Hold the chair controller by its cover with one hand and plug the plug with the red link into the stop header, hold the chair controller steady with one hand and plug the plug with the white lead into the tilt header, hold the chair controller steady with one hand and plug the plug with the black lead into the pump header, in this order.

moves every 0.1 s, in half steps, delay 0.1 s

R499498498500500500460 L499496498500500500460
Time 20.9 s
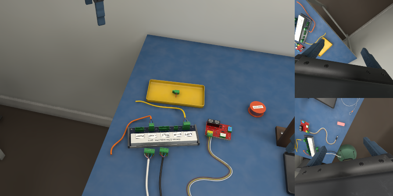C549 R576611301500600500542500409110e536573182 L465611427500600500458500591110e342585429

R495502505500502500460 L500496494502504499460
R489508518500504500460 L501498488505508497460
R480518542500506500460 L506498479507516496460
R470530566500510500460 L508500469510524494460
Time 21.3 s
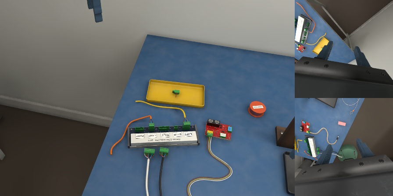C549 R575612304500600500540500408061e536573183 L466611426501600502462498592054e342585429

R461538581500512500471e505512582 L512500464512530493500
R460542587501512498500e503512588 L513500460515534492500
R460540587502512499500e501514589 L511498459515534490500
R458542586502514501500e500518593 L512498458513534489500
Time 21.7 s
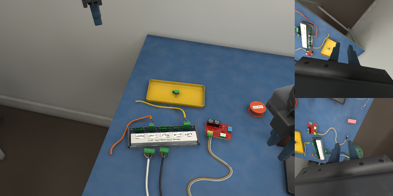C549 R567621322500600499532499405024e537574197 L469612419508599511484491598024e342585429

R457542588502514501500 L513500458513534491500
R459540588500514500500 L515500459515534492500
R459542588500514500500 L514500456515534492500e508496500
R459544590502514499500 L514498456515534490500e509494498
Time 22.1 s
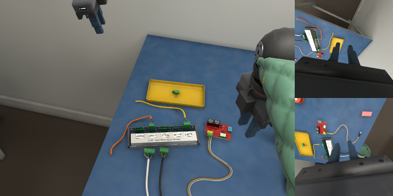C549 R559630342500600499522499402024e536576214 L472612411518597518507481598024e341586429

R459540588502512499500 L514498456515534490500e506498500
R460540587502512499500 L512500456515534492500e508502502
R457544590500514500500 L514500456515534492500e508502502
R459542590500514500500 L514498456513534491500e506502502
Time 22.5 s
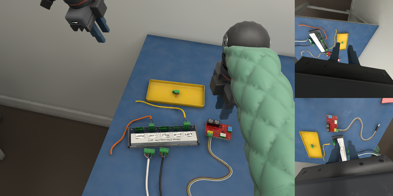C549 R550640361500600500512500401024e533580233 L475613402529593522530469590024e341585429

R459542588502514501500 L514498456513534491500
R460542587502514499500 L514498456513534491500
R457542588501512498500 L515500454515534490500
R457540588501512498500e448540608 L515498454515534490500
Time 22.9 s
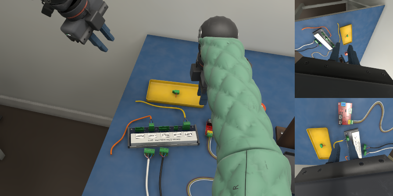C549 R542650381500600500502500400024e527587252 L478613394541588523548458577024e341586429

R457542590502514499500 L515498454515534490500
R459540588502514499500 L514500456513534491500
R462542585502512501500 L513500454513534491500e504504501
R463542581500512500500 L515498454515534492500
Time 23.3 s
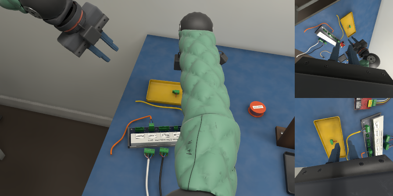C549 R533659400500600500492500400024e516594272 L481614385552583520562447558024e342587429

R468546566501510498500 L513496452515534490500
R475548545502508499500 L513500452515534492500
R489542524 L513498452515534492500
R496530507 L515498452515536492500
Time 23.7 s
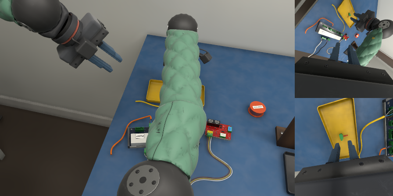C549 R528670413500600500485500401024e505603287 L484614375562577515570438535024e343586429

R499516498501500498500 L513500454513534491500e503508503
R497506495 L510500455513532491500
L508498463511528491500
L505498472508520494500
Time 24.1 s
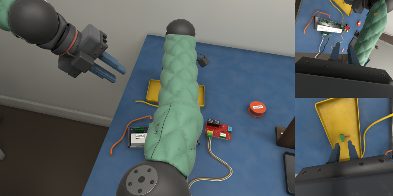C549 R527674414500600500485500401024e504606289 L487615366569572507571431511024e344586429

L502498484505510497500
R499496498
hold
L499496496
hold
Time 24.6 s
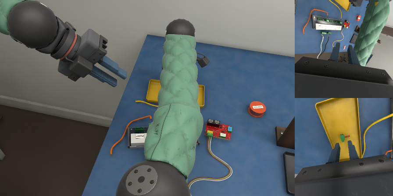C549 R527673414500600500485500401024e504606289 L488615364571571504571429504024e345587430

R499500498
R497506497
R492514498
R492520500499498502500
R492522500
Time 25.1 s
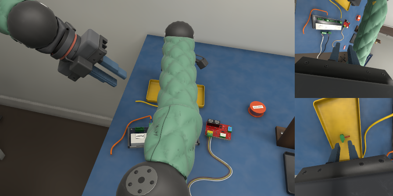C549 R527676414500600500485500401024e504607289 L488615364571571504571429504024e345586430

R494520498
R497516497
R499508496
R499502496
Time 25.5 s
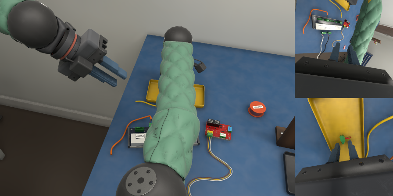C549 R526681415499600500486500401024e504610290 L488615364571571504571429504024e345586430

hold
hold
R499496496500500500476
hold
hold
